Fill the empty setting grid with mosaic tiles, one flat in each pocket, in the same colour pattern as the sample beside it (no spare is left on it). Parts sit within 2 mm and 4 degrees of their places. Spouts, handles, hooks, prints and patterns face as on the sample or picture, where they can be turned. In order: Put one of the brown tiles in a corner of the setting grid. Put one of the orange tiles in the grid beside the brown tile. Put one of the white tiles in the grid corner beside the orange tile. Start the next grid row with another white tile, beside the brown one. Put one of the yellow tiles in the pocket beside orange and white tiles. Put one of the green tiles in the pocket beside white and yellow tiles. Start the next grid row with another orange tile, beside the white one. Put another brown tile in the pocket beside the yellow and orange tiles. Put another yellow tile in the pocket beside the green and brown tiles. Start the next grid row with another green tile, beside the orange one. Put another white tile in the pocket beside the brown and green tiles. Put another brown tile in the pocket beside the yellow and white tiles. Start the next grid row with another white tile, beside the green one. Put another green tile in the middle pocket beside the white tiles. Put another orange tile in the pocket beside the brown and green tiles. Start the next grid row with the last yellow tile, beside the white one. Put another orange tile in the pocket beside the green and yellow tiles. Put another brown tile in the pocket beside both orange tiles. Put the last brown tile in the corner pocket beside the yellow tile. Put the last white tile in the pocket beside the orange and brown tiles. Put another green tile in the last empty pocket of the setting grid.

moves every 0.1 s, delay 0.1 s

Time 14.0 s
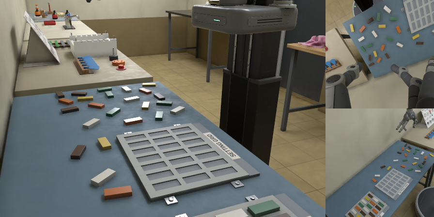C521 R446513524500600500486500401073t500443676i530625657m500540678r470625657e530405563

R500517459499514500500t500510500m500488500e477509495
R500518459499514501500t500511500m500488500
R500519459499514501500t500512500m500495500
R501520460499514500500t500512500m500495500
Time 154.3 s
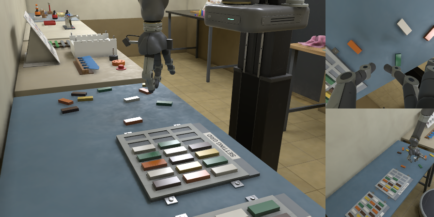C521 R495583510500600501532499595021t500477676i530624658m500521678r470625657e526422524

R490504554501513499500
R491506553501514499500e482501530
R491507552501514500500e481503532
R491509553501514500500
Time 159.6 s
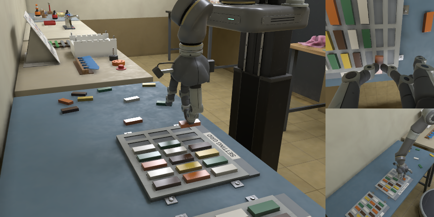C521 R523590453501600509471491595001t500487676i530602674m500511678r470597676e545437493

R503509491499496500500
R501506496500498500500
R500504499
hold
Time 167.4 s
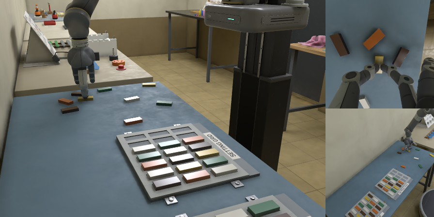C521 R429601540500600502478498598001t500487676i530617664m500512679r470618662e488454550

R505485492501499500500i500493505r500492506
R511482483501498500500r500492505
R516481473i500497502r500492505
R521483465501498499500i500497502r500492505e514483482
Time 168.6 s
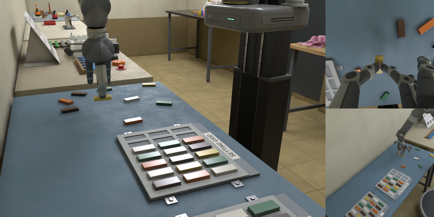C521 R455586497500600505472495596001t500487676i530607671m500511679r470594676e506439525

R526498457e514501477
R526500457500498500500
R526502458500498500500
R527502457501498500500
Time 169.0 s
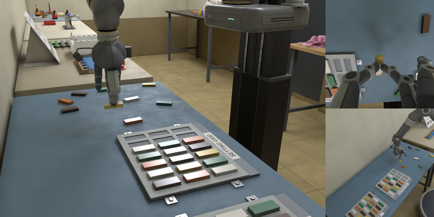C521 R467586478500600506469494595001t500487676i530607671m500511679r470594676e513439515

R526503456
R526505457500499500500
R525507459500498499500
R523509463e509515480
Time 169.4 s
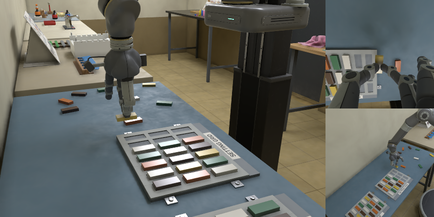C521 R479587459500600508467493594001t500487676i530607671m500511679r470594676e520443503

R520511468501498500500e508516482
R515511476
R510511484500498500500
R505510492
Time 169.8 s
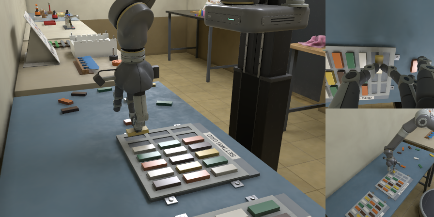C521 R487593445501600509464491593001t500487676i530607671m500511679r470594676e524451494

R501507497
hold
R500501500
hold
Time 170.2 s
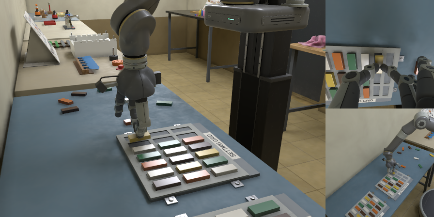C521 R487595445501600509464492593001t500487676i530607671m500511679r470594676e524452493

hold
hold
R500504499
R501507499
R500507499
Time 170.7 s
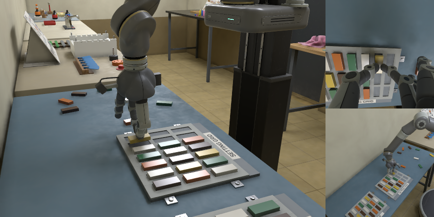C521 R487596444501600509464492593001t500487676i530607671m500511679r470594676e524453492

R500505499
R500503499
R499502499499500500500
R499502501496500500500
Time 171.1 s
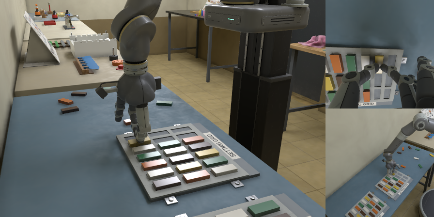C521 R487598444501600509464492593001t500487676i530607671m500512679r470594676e524455491

R500502502494500500500
R500501503494500500500
R500501502496500500500
R500500501498500500500
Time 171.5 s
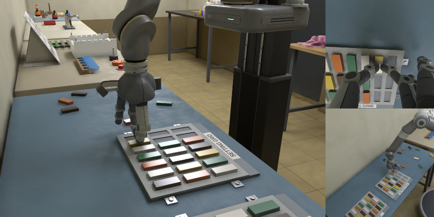C521 R487599444500600501464499593001t500487676i530607671m500511678r470594676e521453495

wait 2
Rt500506497i500501499m500489495r500503499
Rt500499498i500508494m500497497r500512494
Rt500492500i500510493m500506499r500522488
Rt500490500i500512491m500510500r500521487
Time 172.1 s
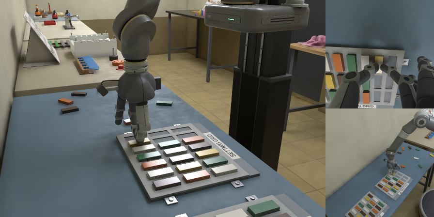C521 R487599445501600500464500593002t500486675i530610669m500511678r470600673e521452495

Rt500490501i500511491m500511501r500516489
Rt500494501i500506495m500507501r500512490
Rt500498500i500509492m500502500
Ri500505496
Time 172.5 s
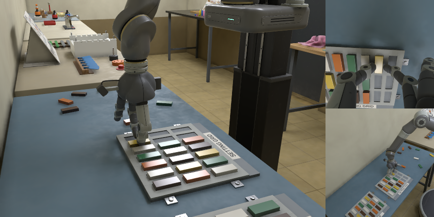C521 R487599444501600500464500593020t500477676i530618663m500521678r470619661e521452495

R500498501i500504496
R500494501500499500500
R500488503500498500500
R499481507
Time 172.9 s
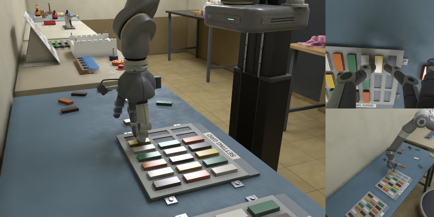C521 R487597445500600500463500593021t500477676i530624658m500521678r470624657e521450496

R497477517501499500500
R494478530501498500500
R492483538
R492490542500498500500
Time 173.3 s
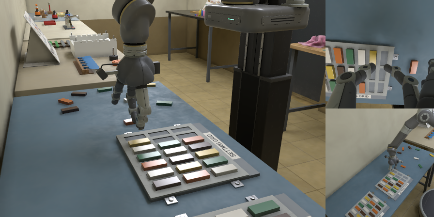C521 R485588454500600501460499592021t500477676i530625657m500521678r470624657e522440504

R492498544501498500500e490486523
R491504544
R491509541501499500500
R493513537501498500500
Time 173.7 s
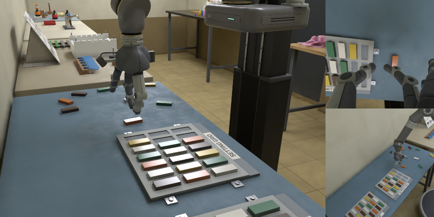C521 R482587471500600501459499591021t500477676i530625657m500521678r470624657e518436512

R495514529500498500500
R496514520500498500500
R498512512
R499509505501499501500
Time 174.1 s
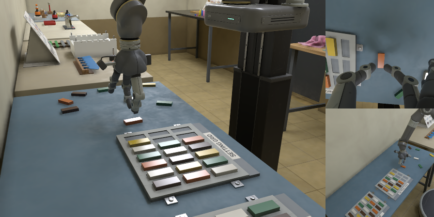C521 R479594485500600501455499590021t500477676i530625657m500521678r470624657e513438517

R499505502
R500503500
hold
hold
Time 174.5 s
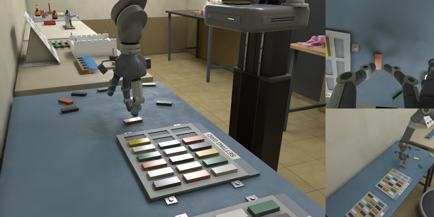C521 R479596486499600502455498589021t500477676i530625657m500521678r470624657e512439515

hold
R500505500t500504500m500496500
R500511500t500505500m500495500
R500512499
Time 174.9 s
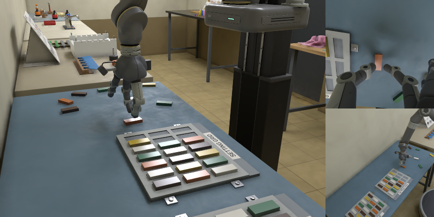C521 R479598486499600502455498589018t500478676i530625657m500519678r470624657e512440515

R500509499t500505500m500495500
R500505501t500505500m500495500
R500502501t500505500m500495500
Rt500505500m500495500
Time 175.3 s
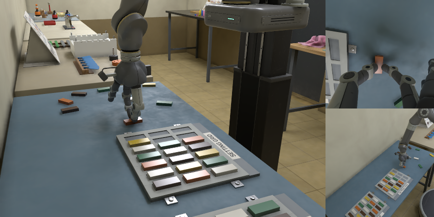C521 R479601486499600502455498589005t500485676i530625657m500513678r470624657e511443513

Rt500505500m500495500
Rt500505500m500500499
Rt500501500m500497499
Rt500503498i500498502m500493497r500499501
Rt500505497i500493506m500488495r500496503
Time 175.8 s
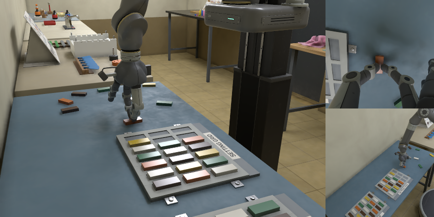C521 R479601486499600502455498589001t500488676i530625657m500513678r470624657e511443513

R500499500t500506497m500486495r500493506
R501496499i500492506r500492506
R502489497501501500500i500492506r500492506
R504483494501502500500i500492506m500487494r500492506
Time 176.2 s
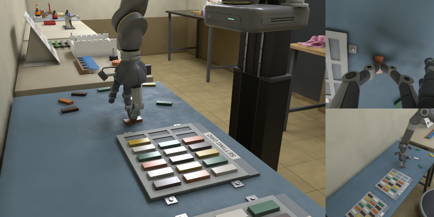C521 R479600486499600502455498589001t500487676i530617663m500511679r470617662e512441513

R510479486501502500500i500492505r500492505
R517479477502502499500i500492505r500492505e519488493
R523482468502502499500i500492505r500492505e521492487
R526486462502502500500i500492505r500494504e524496481
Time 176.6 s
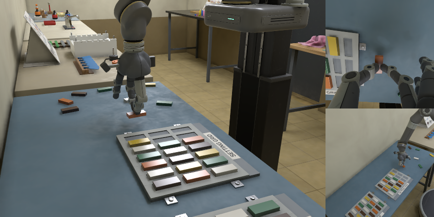C521 R484592480499600504458496591001t500487676i530608669m500511679r470609668e518437512

R529492459502502500500i500492505r500494504e523501477
R529498460502502500500i500492504r500494504
R526504464r500493504
R522509469501501499500r500493504
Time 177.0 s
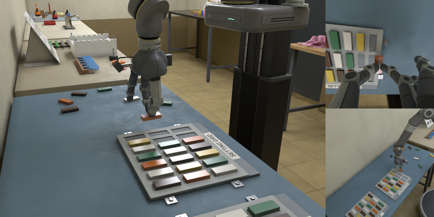C521 R496588462500600507461493592001t500487676i530599674m500511679r470602672e528437502

R516511477501502499500i500497501
R510512485501502500500
R505510493501501500500
R502507498500501500500
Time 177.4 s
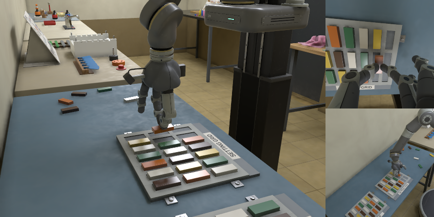C521 R504593452500600509463492593001t500487676i530595676m500511679r470595676e533443494

R500504500
hold
R500500500
hold
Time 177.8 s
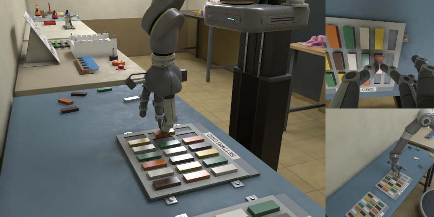C521 R504595451500600509464491593001t500487676i530594676m500511679r470595676e533445492

hold
R499504500
R499508499
R500508499
R500505500
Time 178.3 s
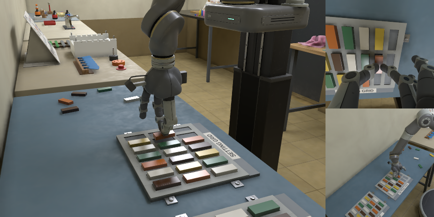C521 R504597451501600509464491593001t500487676i530594676m500511679r470595676e532446492

R499502500
R499501499499500500500
R499502500496500500500
R500502502494500500500
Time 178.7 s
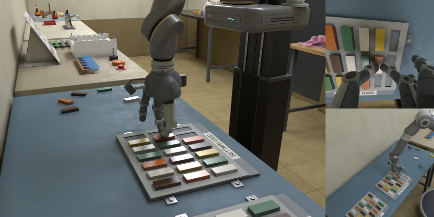C521 R504599450501600508464493593001t500487676i530594676m500511679r470595676e531447492

R500501503494500500500
R500501502496500500500
R501501501498500500500
hold
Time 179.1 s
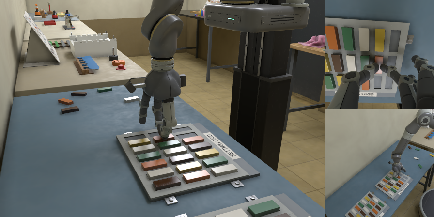C521 R504599451500600501464499593001t500487676i530594676m500511678r470595676e529445494

hold
R500500500
Ri500501500m500488495
Rt500504497i500508496m500493496r500507496
Rt500496499i500520489m500503498r500517491
Rt500491500i500522487m500509500r500528482
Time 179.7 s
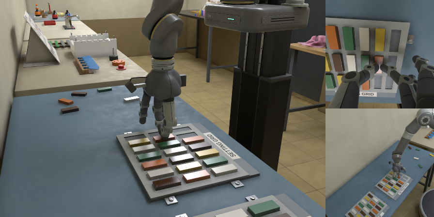C521 R504599451500600500464500593001t500486676i530598675m500511678r470598675e529445494

Rt500490501i500520487m500511501
Rt500492501i500514489r500514489
Rt500496500
Rm500501500
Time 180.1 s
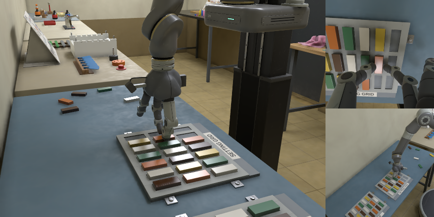C521 R504599451500600500464500593021t500477676i530622660m500521678r470624658e529445494

R500499501i500504497
R500496501
R498492502500501500500i500503497
R495485506500503500500i500501499
R490480513500504500500
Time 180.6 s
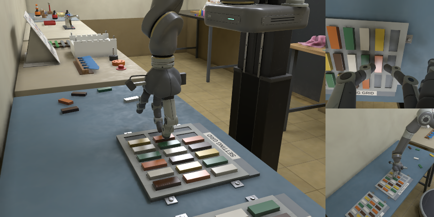C521 R503597452500600500465500594021t500477676i530625657m500521678r470624657e529442496

R481478523500505500500
R475480532500505500500e488483526
R470483537500504500500e484485528
R467487539501504500500e484489527
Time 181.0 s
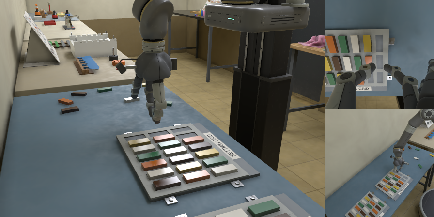C521 R496588461500600500471500596021t500477676i530625657m500521678r470624657e527436504

R467490540501505499500e484492526
R467493541501505499500e484494525
R466494542500504500500
R466496542500504500500
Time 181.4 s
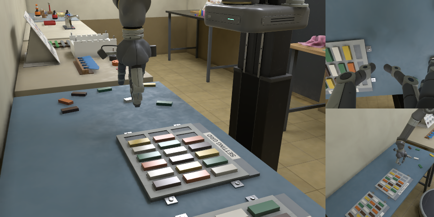C521 R479583481501600501479499598021t500477676i530625657m500521678r470624657e518431519

R466498541501505500500
R466499541501505500500
R466500541500504500500
R466501542500504501500
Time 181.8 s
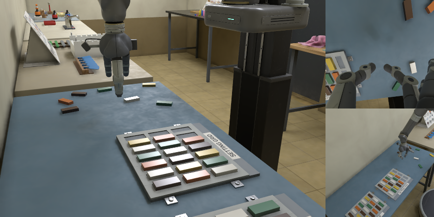C521 R466582497501600501485499599021t500477676i530625657m500521678r470624657e512431526

R466502542501505501500e483506524
R466502541501505500500e482508524
R466503541500505500500
R466505542500505500500
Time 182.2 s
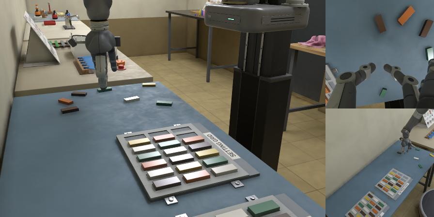C521 R451583516501600501492499600021t500477676i530625657m500521678r470624657e505434537

R466506541500504501500
R467507541500504501500
R467509541501504500500
R468511540501505500500
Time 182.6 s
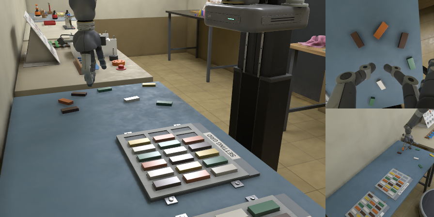C521 R436586534501600501499499600021t500477676i530625657m500521678r470624657e497440547

R471513535500505501500e484521521
R476513529500504501500
R482513522500504501500
R488513514500505501500
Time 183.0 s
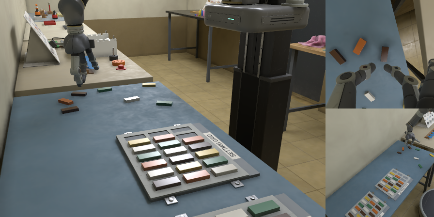C521 R423591550501600502505498600021t500477676i530625657m500521678r470624657e490450555

R494510507
R498506503
R500503501
R500502500
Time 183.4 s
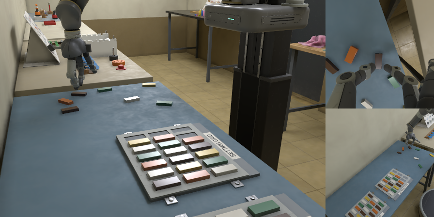C521 R419596554500600502510498599021t500477676i530625657m500521678r470624657e487455557

hold
hold
hold
R500505499500501500500t500505500m500495500
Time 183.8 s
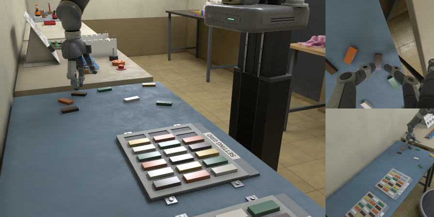C521 R419596554500600502510498599021t500477676i530625657m500521678r470624657e487455557

R500511499500502500500
R500512499m500495500
R500509499500501500500t500505500m500495500
R500505500t500505500m500495500
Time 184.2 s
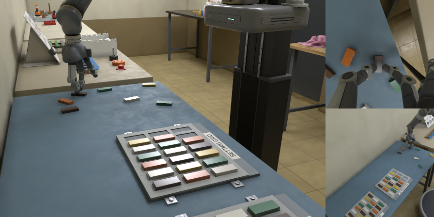C521 R419600554501600502512498599012t500481676i530625657m500516678r470624657e486458556

Rm500495500
R500500500t500505500m500494500
Rt500505500m500494500
Rm500499499
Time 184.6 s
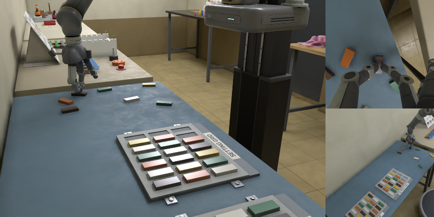C521 R419601554500600502512498599002t500486676i530625657m500511679r470624657e485459556

Rt500501500m500498499
Rt500503498i500498502m500493497r500499500
Rt500505497i500493506m500488495r500496504
R500499500t500507497m500486494r500492506
R501496499i500493506r500492506
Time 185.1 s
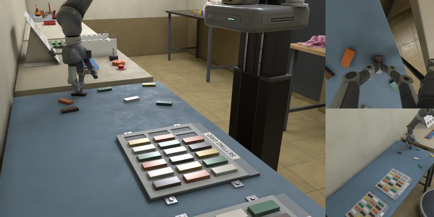C521 R419601554500600502512498599001t500487676i530623658m500511679r470623659e485459556

R504490496501498500500i500492506r500492506
R508485493501496500500i500492506r500492506
R515482486501496500500i500492506r500492505
R522481478501496499500i500492505r500492505
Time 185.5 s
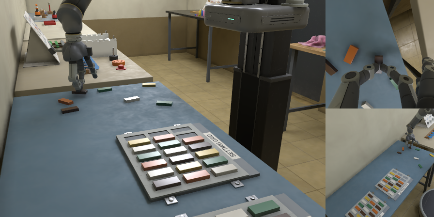C521 R422596551500600503509497600001t500486676i530612667m500510678r470612667e488452553

R530483470500495499500i500493505r500492505
R535485466500495499500i500496503r500492505e518475484
R538488465501496499500i500496502r500492505e519477482
R538490464501496499500i500501499r500493504
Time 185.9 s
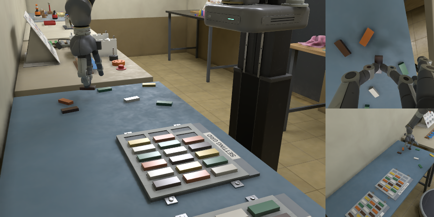C521 R433590540501600503502497600001t500486676i530606671m500510678r470604672e494444548

R538492464501495499500
R538494464501495499500
R538495464500496499500
R538496464500496499500
